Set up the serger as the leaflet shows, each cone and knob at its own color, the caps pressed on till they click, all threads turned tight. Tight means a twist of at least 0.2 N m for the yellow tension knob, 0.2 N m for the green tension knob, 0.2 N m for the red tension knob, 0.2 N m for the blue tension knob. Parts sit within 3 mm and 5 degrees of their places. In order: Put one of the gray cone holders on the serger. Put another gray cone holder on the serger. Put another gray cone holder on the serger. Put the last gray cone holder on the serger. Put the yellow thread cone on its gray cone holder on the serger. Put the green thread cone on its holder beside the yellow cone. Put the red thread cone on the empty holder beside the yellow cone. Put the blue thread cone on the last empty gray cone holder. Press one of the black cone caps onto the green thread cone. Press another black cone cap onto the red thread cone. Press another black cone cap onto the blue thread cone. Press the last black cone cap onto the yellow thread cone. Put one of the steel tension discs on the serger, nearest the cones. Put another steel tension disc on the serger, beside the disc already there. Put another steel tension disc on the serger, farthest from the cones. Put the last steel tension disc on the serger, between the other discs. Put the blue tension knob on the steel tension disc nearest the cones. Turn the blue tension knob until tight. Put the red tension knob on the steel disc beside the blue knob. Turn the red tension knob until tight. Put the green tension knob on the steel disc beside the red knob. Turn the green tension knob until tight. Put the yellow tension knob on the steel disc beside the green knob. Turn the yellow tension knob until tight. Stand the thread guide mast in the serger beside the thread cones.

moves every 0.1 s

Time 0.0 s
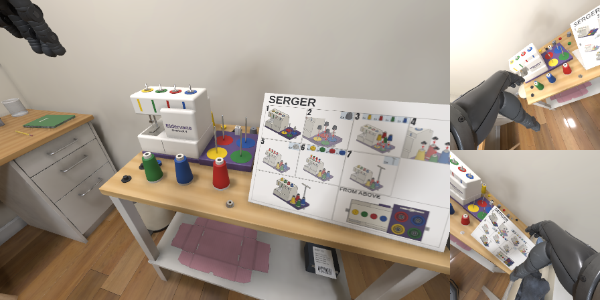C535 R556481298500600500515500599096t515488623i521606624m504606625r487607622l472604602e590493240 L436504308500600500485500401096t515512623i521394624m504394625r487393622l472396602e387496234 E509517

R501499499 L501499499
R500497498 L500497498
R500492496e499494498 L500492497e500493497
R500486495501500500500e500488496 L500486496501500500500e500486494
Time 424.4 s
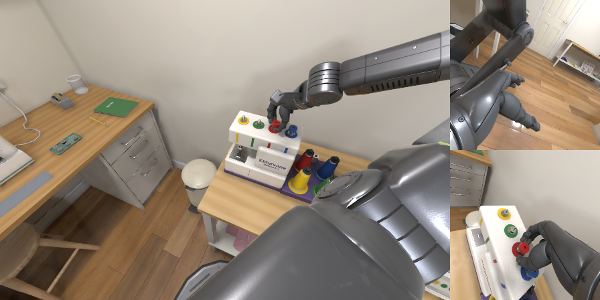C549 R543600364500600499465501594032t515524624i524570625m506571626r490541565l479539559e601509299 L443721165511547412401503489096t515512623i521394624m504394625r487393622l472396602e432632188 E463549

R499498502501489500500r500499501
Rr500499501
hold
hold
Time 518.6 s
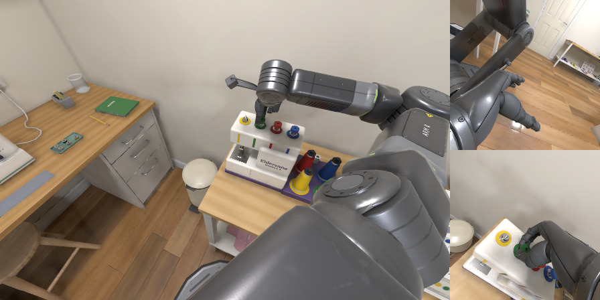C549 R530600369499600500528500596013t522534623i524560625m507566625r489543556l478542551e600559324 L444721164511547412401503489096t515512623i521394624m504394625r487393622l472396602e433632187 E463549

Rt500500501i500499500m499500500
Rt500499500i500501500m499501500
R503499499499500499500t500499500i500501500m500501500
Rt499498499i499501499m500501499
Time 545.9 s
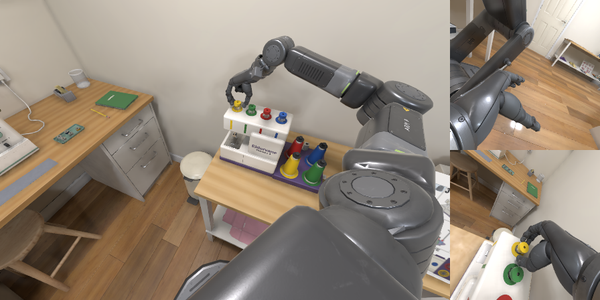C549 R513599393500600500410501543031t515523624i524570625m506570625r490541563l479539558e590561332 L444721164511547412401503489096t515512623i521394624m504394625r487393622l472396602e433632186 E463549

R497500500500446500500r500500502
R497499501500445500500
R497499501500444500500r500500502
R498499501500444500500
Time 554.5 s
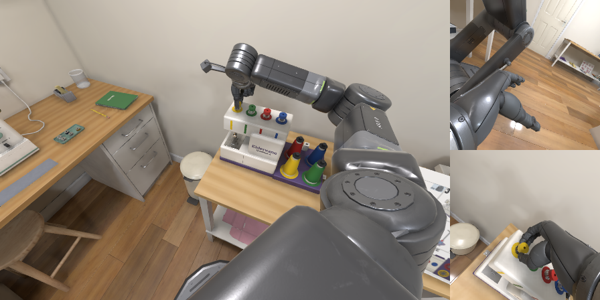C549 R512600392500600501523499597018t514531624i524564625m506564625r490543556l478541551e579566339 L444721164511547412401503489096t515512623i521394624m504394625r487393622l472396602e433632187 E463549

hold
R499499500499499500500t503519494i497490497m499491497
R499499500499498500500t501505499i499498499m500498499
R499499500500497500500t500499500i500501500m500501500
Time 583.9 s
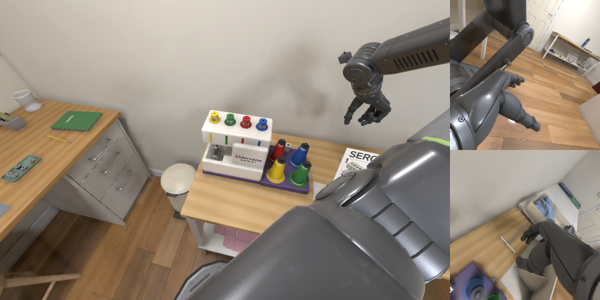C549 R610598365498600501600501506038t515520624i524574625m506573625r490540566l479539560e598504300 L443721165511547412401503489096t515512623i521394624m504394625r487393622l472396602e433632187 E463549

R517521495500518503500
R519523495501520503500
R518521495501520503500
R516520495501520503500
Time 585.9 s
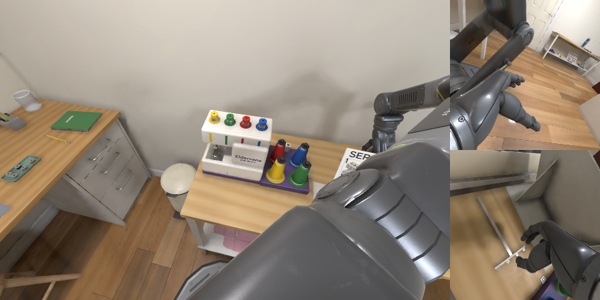C549 R639636356498596527524526407038t515520624i524574625m506573625r490540566l479539560e606535312 L443721165511547412401503489096t515512623i521394624m504394625r487393622l472396602e432632187 E463549

R512519496504520500500
R512522496504520500500
R512523496504520499500
R511526496503521499500
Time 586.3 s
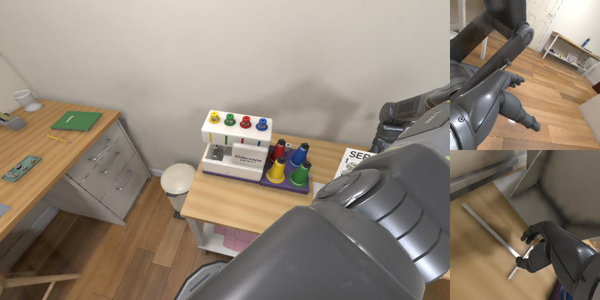C549 R645645355506595531498531405038t515520624i524574625m506573625r490540566l479539560e606543314 L443721165511547412401503489096t515512623i521394624m504394625r487393622l472396602e432632187 E463549

R510528496503520499500
R507526497503514499500
R503521498502508499500
R500512500
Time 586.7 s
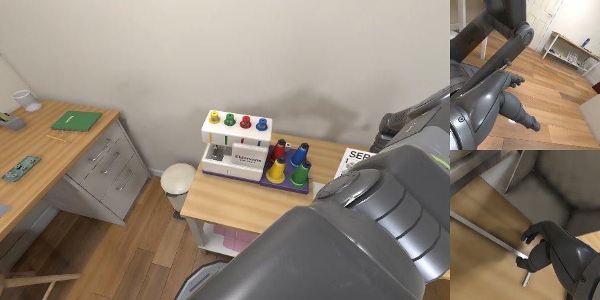C549 R648655354512594532482534408038t515520624i524574625m506573625r490540566l479539560e605552317 L443721164511547412401503489096t515512623i521394624m504394625r487393622l472396602e432632187 E463549

R498504500
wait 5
R499498500
hold
hold
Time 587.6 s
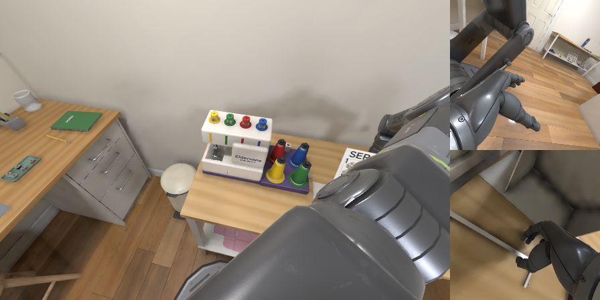C549 R648656354512594532482534408038t515520624i524574625m506573625r490540566l479539560e605553317 L443721164511547412401503489096t515512623i521394624m504394625r487393622l472396602e432632187 E463549

Rt500488501i498492501m497491502r500498493l500498495
Ri498485497m498485496
R498498501i498484496m499484494r500498494
Ri499484495m500484493
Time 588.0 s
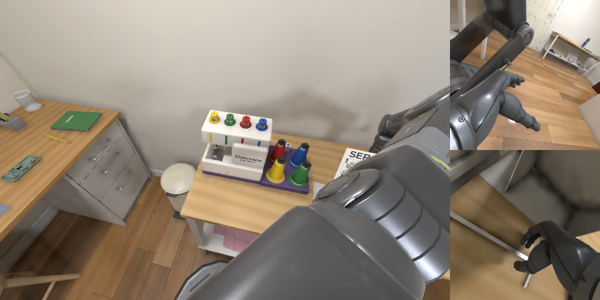C549 R648656354512594532482534408035t515509625i522560623m504559622r490538560l479538555e605553317 L443721164511547412401503489096t515512623i521394624m504394625r487393622l472396602e432632187 E463549

Ri499487496m500487495
Ri499488496m500489496
Ri499492497
hold
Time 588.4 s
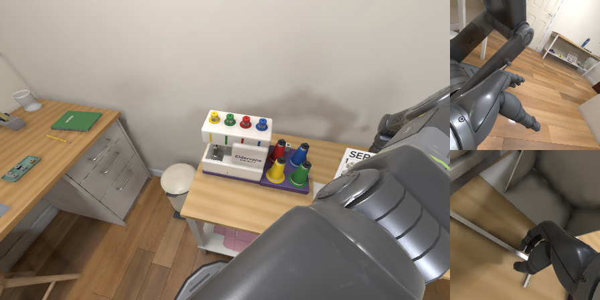C549 R648656354512594532482534408021t515508625i521545618m504545617r490538559l479537555e605553317 L443721164511547412401503489096t515512623i521394624m504394625r487393622l472396602e432632187 E463549

hold
hold
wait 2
R500504499t500498500
R501510498
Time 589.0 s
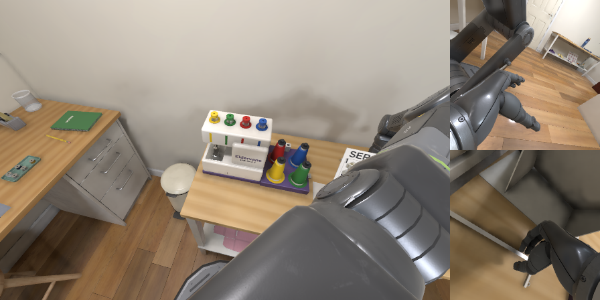C549 R648657354512594532482534408021t515508625i520543618m504544616r490538559l479537555e605554317 L443721165511547412401503489096t515512623i521394624m504394625r487393622l472396602e432632187 E463549

R501517498
R500518499
R499517500
R498512500
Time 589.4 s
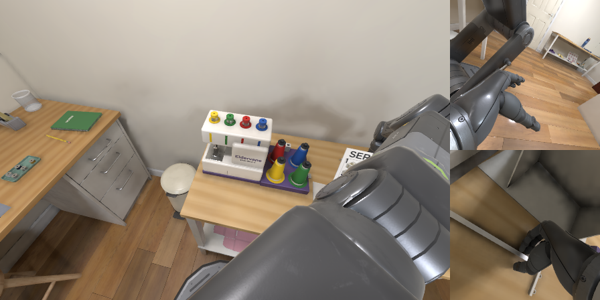C549 R648664354512594532482534408022t515507625i520543618m504544616r490538559l479537555e603561319 L443721164511547412401503489096t515512623i521394624m504394625r487393622l472396602e432632187 E463549

R498506500
hold
Rm500503502
Rm500504502
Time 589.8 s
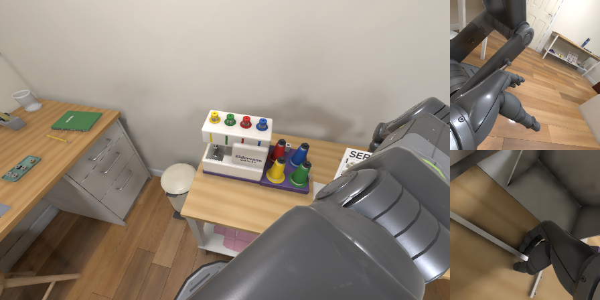C549 R649664354512594532482534408021t515507625i520543618m505543615r490538559l479537555e603563319 L443721165511547412401503489096t515512623i521394624m504394625r487393622l472396602e433632188 E463549

Rm500506503
Rm500506504
Rm500506504
Rm500506504
Rm500506504
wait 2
Rt499515500m499506504
R499502500t497512501
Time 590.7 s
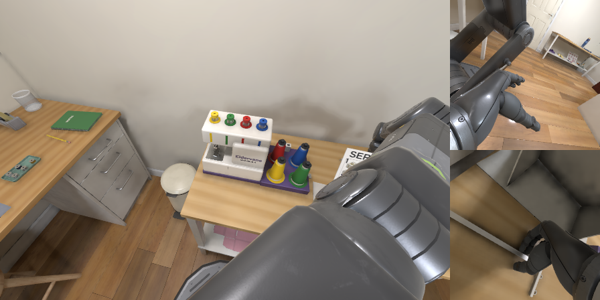C549 R649664354512594532481534408019t515509625i520543618m505544616r490538559l479537555e603563319 L443721165511547412401503489096t515512623i521394624m504394625r487393622l472396602e433632187 E463549

Rt497511500
Rt499510500
Rt501511500m500506504
Rt501510500
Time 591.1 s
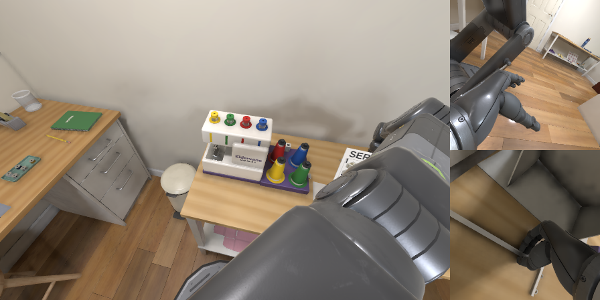C549 R649664354512594532481534408006t512523626i520543618m505544616r490538559l479537555e603563319 L443721165511547412401503489096t515512623i521394624m504394625r487393622l472396602e433632188 E463549

Rt502512499
Rt502515497
Rt502518496i500498499m500504502
Rt502518496
Rt502518496i499496498
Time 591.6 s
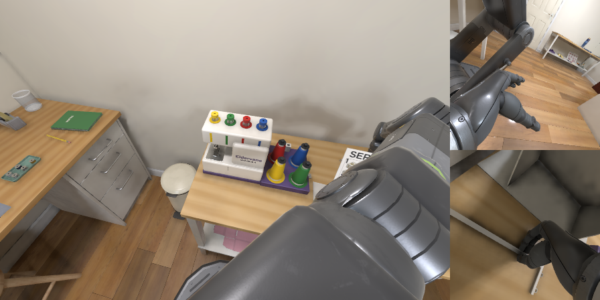C549 R649664354512594533481534408005t513526626i521545619m505546617r490538559l479537555e603563319 L444721165511547412401503489096t515512623i521394624m504394625r487393622l472396602e433632187 E463549

Ri499494497
hold
R498497499
R498487499
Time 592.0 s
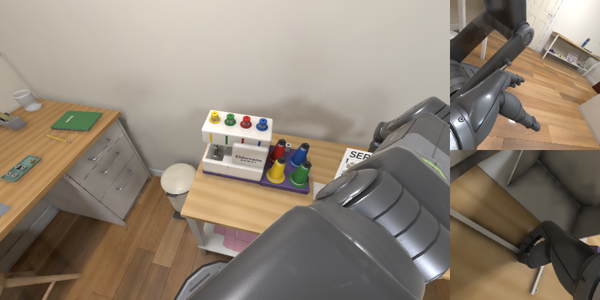C549 R649664354512594532481534408005t513527626i519545619m505548618r490538559l479537555e603563319 L443721165511547412401503489096t515512623i521394624m504394625r487393622l472396602e433632187 E463549

R498472500500497501500t502513498
R499456501500493502500t504514497i500495497m500499499
R500451500500488504500t506515497m500498499
R500455500500484505500t507517496
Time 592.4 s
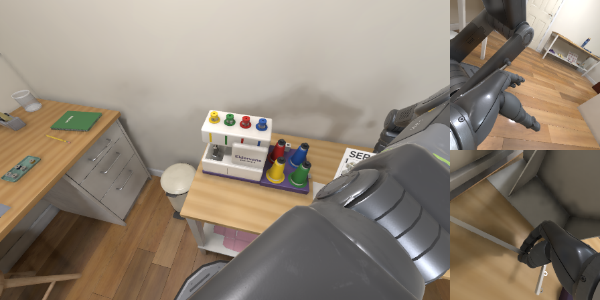C549 R648648354505594533491534406005t512528626i518546619m505549618r490538559l479537555e606549316 L443721164511547412401503489096t515512623i521394624m504394625r487393622l472396602e432632187 E463549

R500463500499481506500t507517496m500499500
R500468501498480507500t507517496
R500469502498480507500
R500470502498480506500
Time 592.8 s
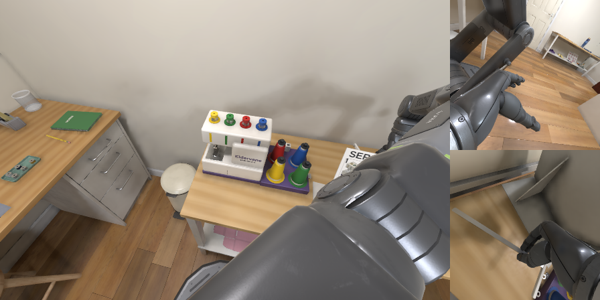C549 R648636354488594530513532406005t515529626i518548620m505549619r490538559l479537555e607541313 L443721165511547412401502489096t515512623i521394624m504394625r487393622l472396602e432632187 E463549

R500471502498480506500
R499472502497480506500t499514497
R499473503497480506500t498516496
R499473503496480505500t497517495
